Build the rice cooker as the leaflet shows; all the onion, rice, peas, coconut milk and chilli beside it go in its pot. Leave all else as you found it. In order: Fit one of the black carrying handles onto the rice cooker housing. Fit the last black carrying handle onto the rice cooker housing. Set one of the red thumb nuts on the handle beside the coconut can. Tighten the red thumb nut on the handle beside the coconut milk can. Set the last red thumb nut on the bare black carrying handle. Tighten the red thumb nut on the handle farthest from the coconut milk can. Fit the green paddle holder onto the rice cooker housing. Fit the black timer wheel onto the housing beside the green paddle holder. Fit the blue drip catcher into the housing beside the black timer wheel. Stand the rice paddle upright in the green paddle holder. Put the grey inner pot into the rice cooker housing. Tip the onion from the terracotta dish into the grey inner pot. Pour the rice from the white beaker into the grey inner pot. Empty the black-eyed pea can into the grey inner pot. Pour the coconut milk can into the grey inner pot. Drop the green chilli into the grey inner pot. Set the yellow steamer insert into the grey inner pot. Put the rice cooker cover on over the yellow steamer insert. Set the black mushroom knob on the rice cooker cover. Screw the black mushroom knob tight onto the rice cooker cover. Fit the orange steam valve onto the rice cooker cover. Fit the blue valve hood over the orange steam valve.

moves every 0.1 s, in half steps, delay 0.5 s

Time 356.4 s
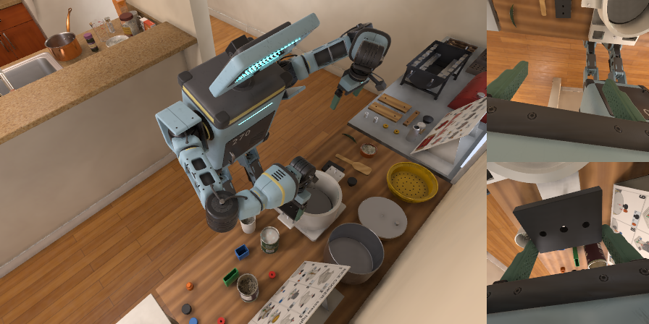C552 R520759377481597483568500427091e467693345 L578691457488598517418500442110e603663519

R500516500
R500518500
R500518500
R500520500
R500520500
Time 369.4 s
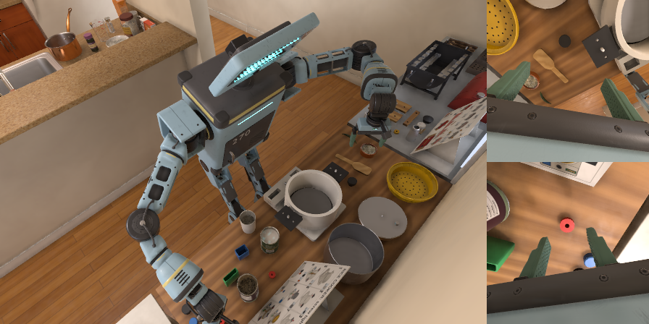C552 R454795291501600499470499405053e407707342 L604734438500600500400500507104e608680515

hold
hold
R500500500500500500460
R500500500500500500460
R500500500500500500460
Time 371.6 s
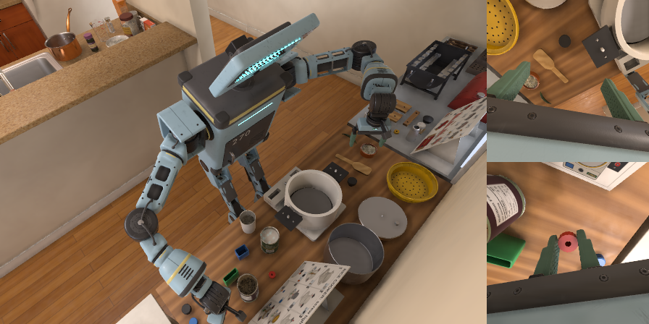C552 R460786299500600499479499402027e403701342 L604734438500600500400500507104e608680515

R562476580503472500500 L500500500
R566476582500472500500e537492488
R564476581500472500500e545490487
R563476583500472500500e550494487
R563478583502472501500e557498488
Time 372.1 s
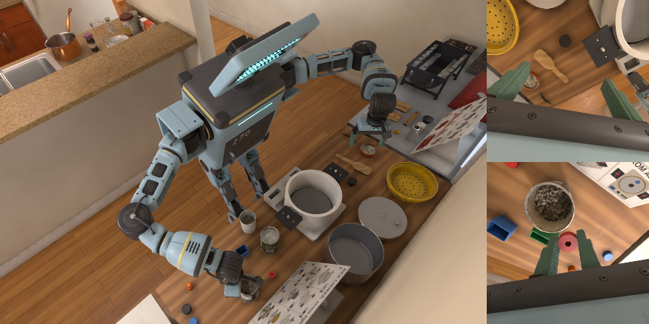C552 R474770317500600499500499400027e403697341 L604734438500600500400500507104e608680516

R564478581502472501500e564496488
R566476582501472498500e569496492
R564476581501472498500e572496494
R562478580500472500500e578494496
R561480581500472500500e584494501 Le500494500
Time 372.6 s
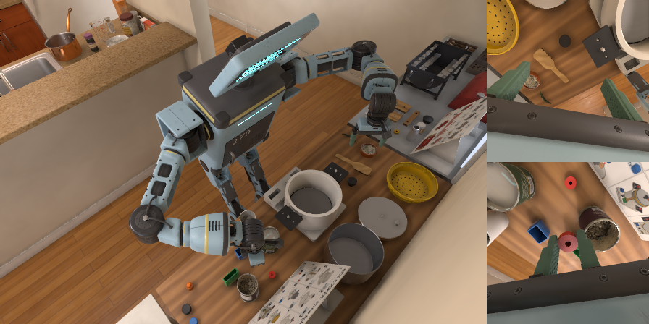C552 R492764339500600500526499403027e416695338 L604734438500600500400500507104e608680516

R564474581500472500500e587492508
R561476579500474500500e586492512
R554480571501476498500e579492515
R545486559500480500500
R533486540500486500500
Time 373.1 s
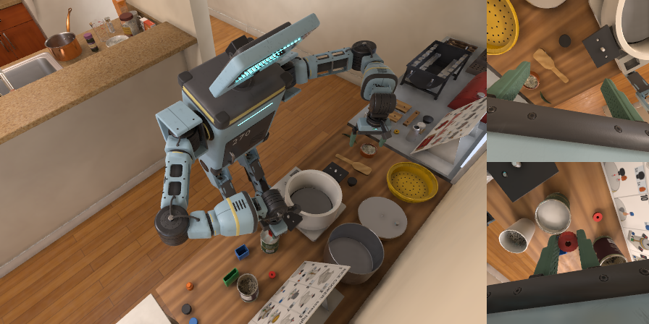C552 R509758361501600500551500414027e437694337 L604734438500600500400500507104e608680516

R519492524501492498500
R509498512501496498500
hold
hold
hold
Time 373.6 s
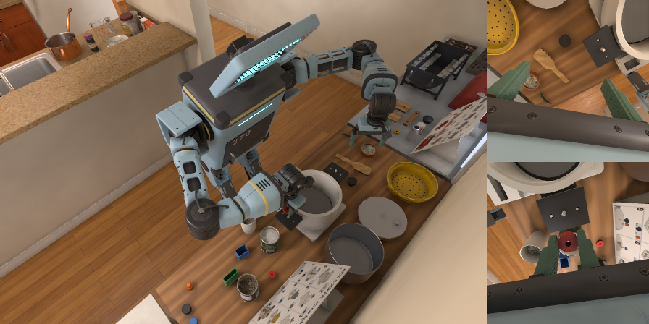C552 R523752379501600500567500426027e456692340 L604734438500600500400500507104e608680516

R500510500
R500522500
R500542500
R500554500
R500558500
R500548500500500500500
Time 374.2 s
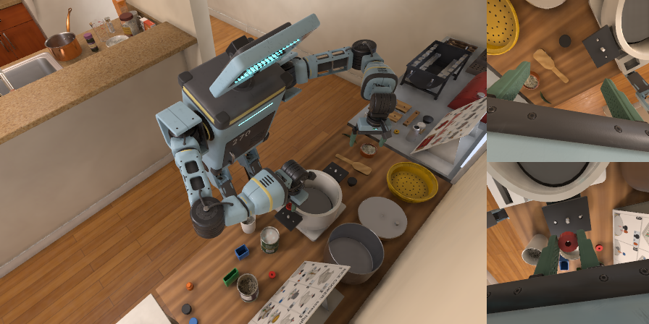C552 R524753380501600501568500427027e457692341 L604734438500600500400500507104e608680516

R500538500
R500526500
R500518500
R500514500
R500514500
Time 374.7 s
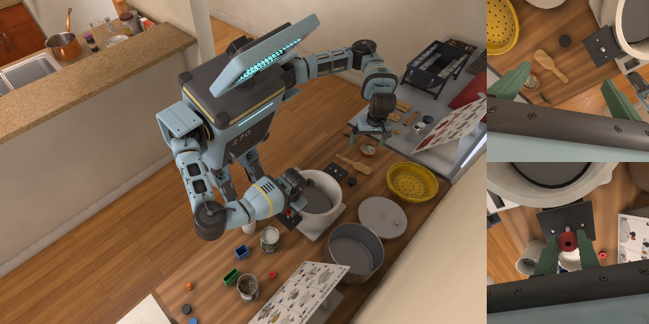C552 R524766380501600501568500427027e458700341 L604734438500600500400500507104e608680516

R498518499e502502501
hold
R501510498
R501504498
hold
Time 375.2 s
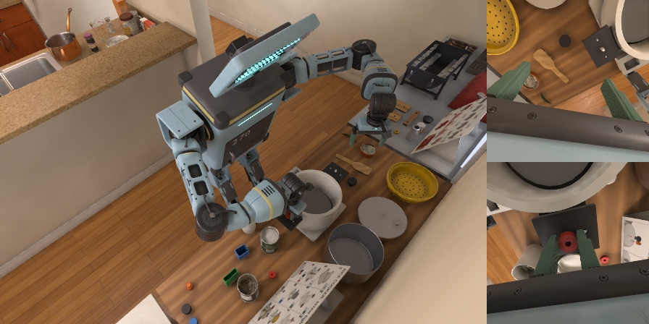C552 R524770380501600501568500427027e458702342 L604734438500600499400500507104e607680516

R501504498500506500500
R501504498500542500500
R501504498500580500500
R501504498500598500500
R501504498500600500500e496512502
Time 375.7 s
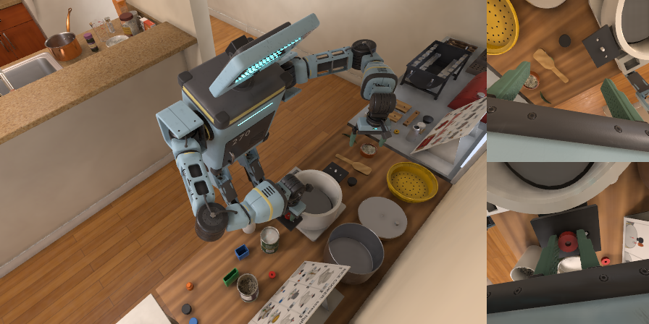C552 R524772380501600501568500427027e458702342 L604734438500600500400500507104e607680516

R501504498500600500500
R501504498500602500500
R501504498500602500500
R500504500500602500500e496516502
R500504500501600498500
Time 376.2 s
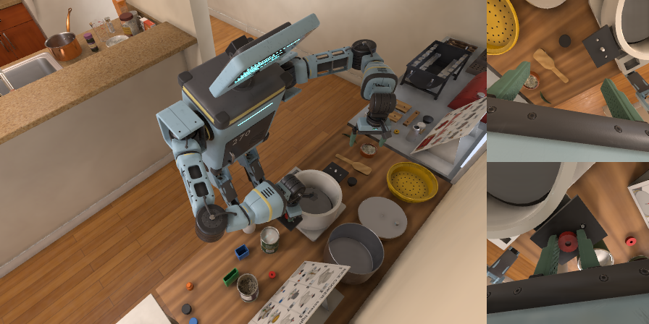C552 R524772380501600501509501400027e457705342 L604734438500600500400500507104e607679516

R502504501501600498500
R502504501500602500500
R502504501500602500500e498516503
R502504501500602500500
R502504501500600500500
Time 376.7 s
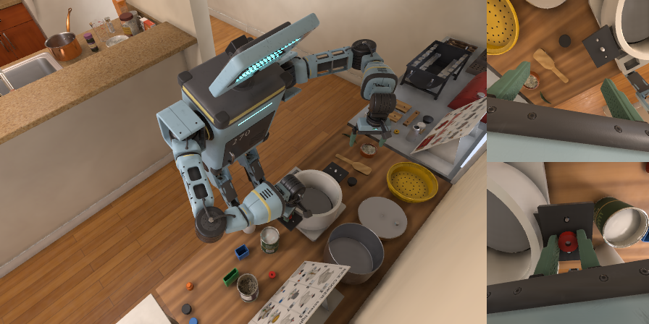C552 R523772380501600501425501433027e456709343 L604734438500600500400500507104e607679516

R502504501500602500500
R502504501500596500511e498516506
R504502501500560500500
R503500500
R500500500500504500500
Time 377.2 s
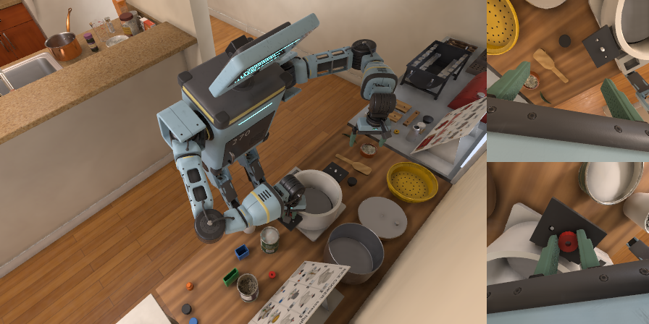C552 R523772380501600500402501520027e455714344 L604734438500600500400500507104e607680516

R500500500498494499500
R500500500500456500500
R500500503500414500500
R500500500500396500500e503478492
R500500500500392500500
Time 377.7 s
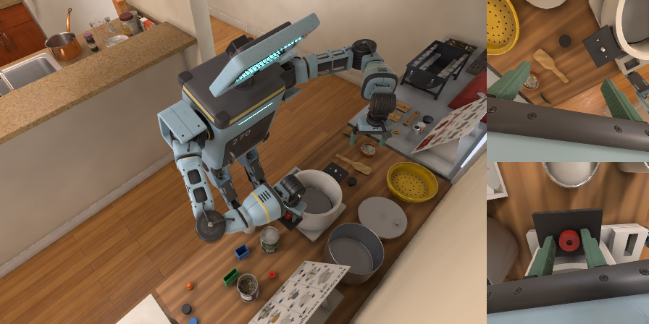C552 R523772380501600501421500561038e455716345 L604734438500600500400500507104e607679516

R500500500500390500500
R500500500500392500500e502478497
R500500500500394500500
R500498500502392501500
R497502500502392501500
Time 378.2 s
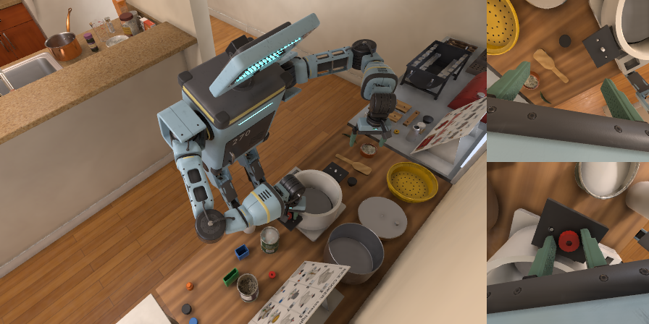C552 R524773380501600500400501494038e455713344 L604734438500600500400500507104e607680516

R500500500500392500500e505480496
R500500500500390500500
R500500500500392500500
R500500500500394500500e505482496
R500500500500392500500
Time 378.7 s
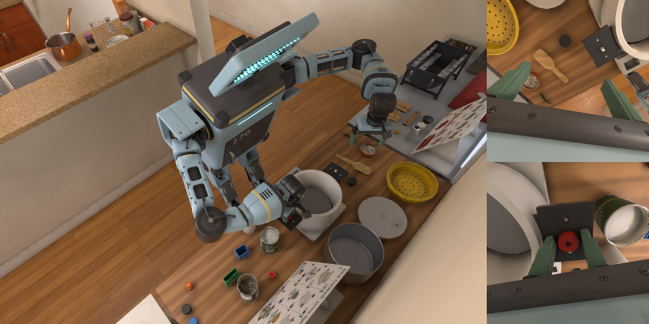C552 R523772380501600501443501418038e456709343 L604734438500600500400500507104e607679516

R500500500500390500500
R500500500500390500500
R500500500500392500500e506482499
R500500500500392500500
R501500498500392500500
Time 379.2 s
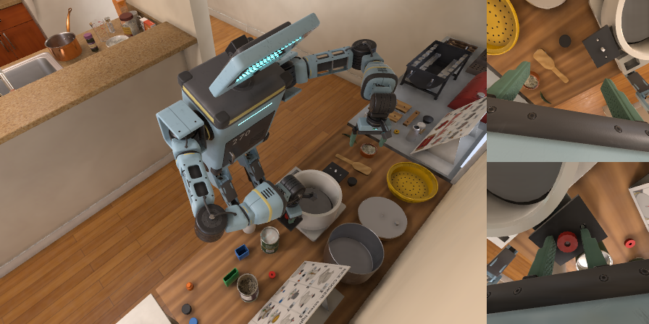C552 R523772380501600501539501408038e457704342 L604734438500600500400500507104e607679516

R498500499500394500500
R498500499500392500500e504482501
R500500500500392500500
R501500498500392500500
R500502500500392500500
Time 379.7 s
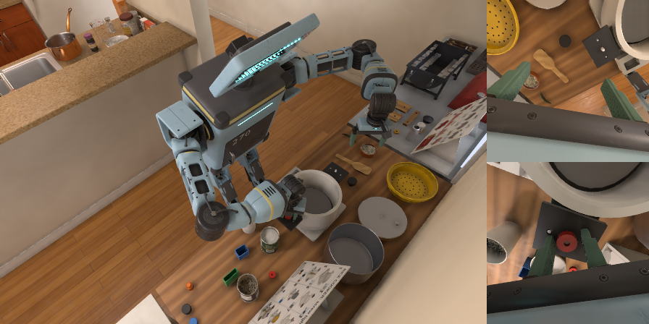C552 R524772380501600501599500484038e458700342 L604734438500600500400500507104e607679516

R500500500500392500500e506486499
R500500500500392500500
R500498500500392500500
R500498500500398500500
R500500500500436500500e502490501
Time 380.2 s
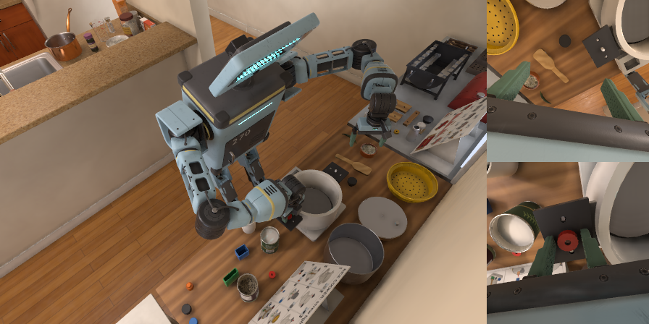C552 R523773380500600501566499575038e459697342 L604734438500600500400500507104e607679516

hold
hold
R500502500500500500462
R500500500500500500500
hold
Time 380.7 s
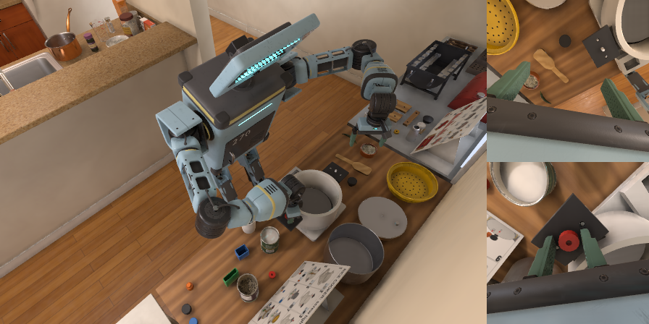C552 R523772380501600500477500597038e460694342 L604734438500600500400500507104e607680516

hold
R500500497500508500500
R500500497500546500500
R500500497500586500500
R500500497500604500500e498508499
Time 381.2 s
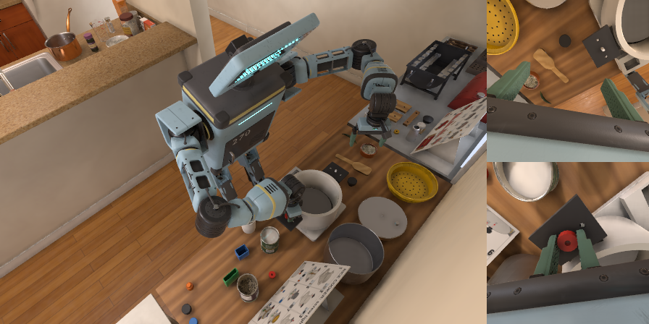C552 R523772380501600501473500596026e460694342 L604734438500600500400500507104e607679516

R500500497500608500500
R501500498500610500500
R501500498500610500500
R500500500500610500500e497508500
R500500500499610502500
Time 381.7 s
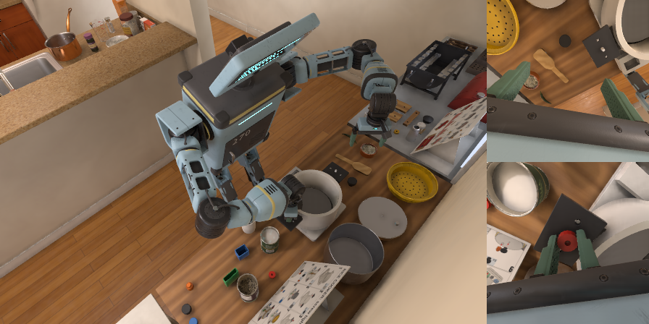C552 R523772380501600501515499599026e460695342 L604734438500600500400500507104e607679516

R500500500500608500500
R500500500500608500500
R500500500500608500500e499510502
R503500500500608500500
R503500500500608500500
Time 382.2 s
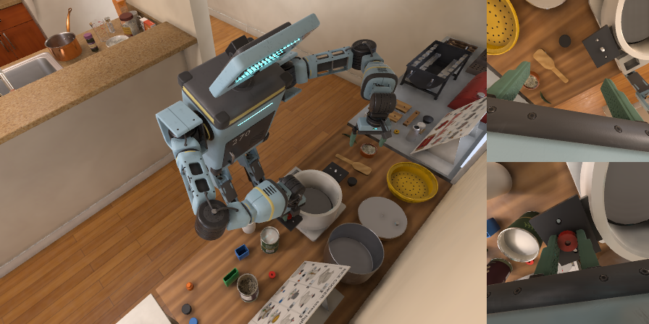C552 R523773380501600501595499530026e459698342 L604734438500600499400500507104e607679516

R503500500500608500500
R503500500500610500500e497512500
R503500500500608500500
R503500500500608500500
R503500500500610500500
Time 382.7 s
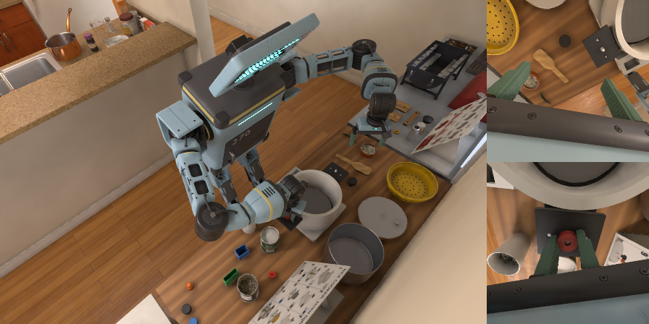C552 R523773380501600501577500436026e458702342 L604734438500600500400500507104e607679516

R503500500500608500500e498512503
R504500498500608500500
R504500498500608500500
R504500498498608499500
R504500498498608499500e500514503
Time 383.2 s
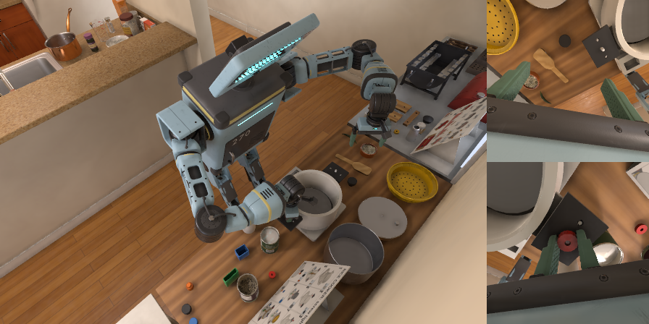C552 R523773380501600501486501401026e456707342 L604734438500600500400500507104e607680516

R504500498500608500500
R504500498500610500500
R504500498500608500500
R504500498500608500500e500516507
R503500500500602500512
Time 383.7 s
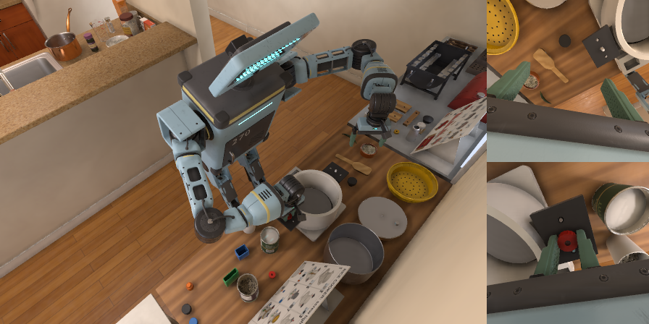C552 R523773380501600501414502449026e455710343 L604734438500600500400500507104e607679516

R501500498500564500500
hold
hold
R500500500500500500500
hold
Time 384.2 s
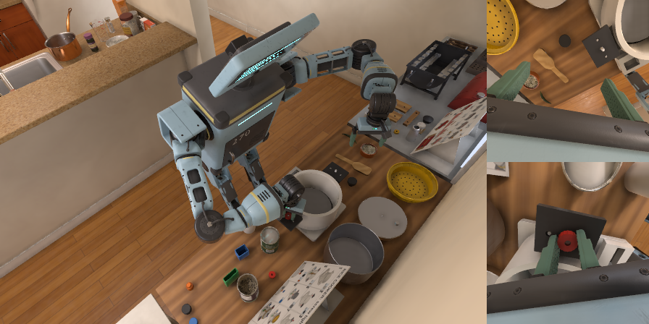C552 R524773380502600500415501553034e454716345 L604734438500600499400500507104e607679516

hold
R500500500499454502500
R500500500499410502500e506480495
R502498501500394500500
R500500500500392500500
R500500500500392500500e502478494
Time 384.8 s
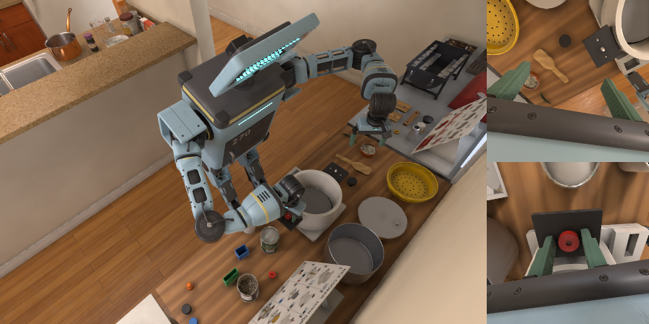C552 R523773380502600500421501561038e454717345 L604734438500600500400500507104e607679516

R500500500500390500500
R500498500500392500500
R500500500502392501500e504480495
R498500499502394501500
R500500500500392500500
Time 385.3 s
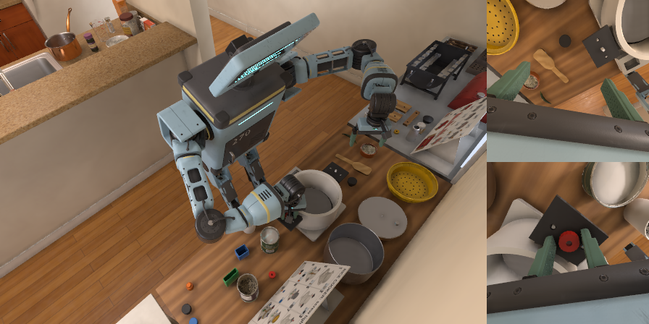C552 R523773380501600500401501484038e455713344 L604734438500600500400500507104e607679516

R499500502500392500500
R500500500500392500500e507480498
R501500498500392500500
R500500500500390500500
R500500500500390500500e506484499
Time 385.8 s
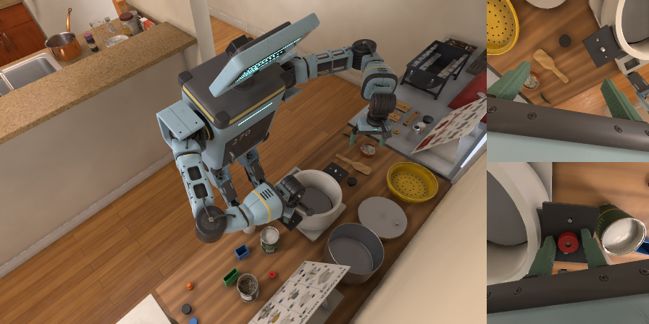C552 R523773380501600501470501405038e456707343 L604734438500600500400500507104e607679516

R500500500500392500500
R500500500500392500500
R500500500500392500500e504484498
R498500499500392500500
R498500499500392500500
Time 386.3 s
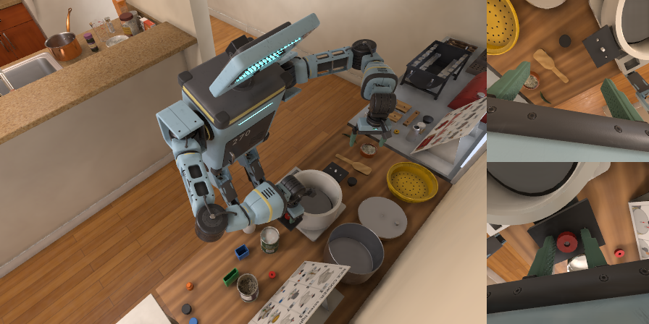C552 R523773380501600501557501418038e457704342 L604734438500600500400500507104e607679516

R500500500500390500500e504486501
R500500500500392500500
R501498498500392500500
R500500500500392500500e504486501
R500500500500392500500
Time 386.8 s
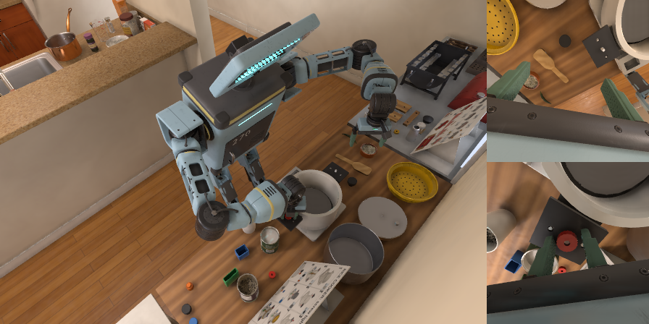C552 R523773380500600501600500505038e459700342 L604734438500600500400500507104e607680516

R500500500500392500500
R500500500500392500500
R500500500500400500500e504486501
R500500500500438500500
R500500500500478500500
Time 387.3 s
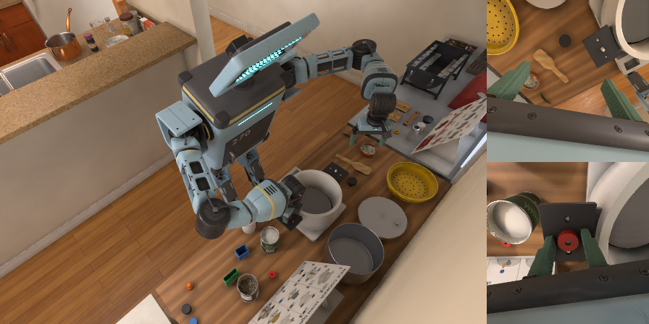C552 R523773380501600500550499587038e460696342 L604734438500600500400500507104e607679516

hold
R500500500500500500462
hold
hold
hold
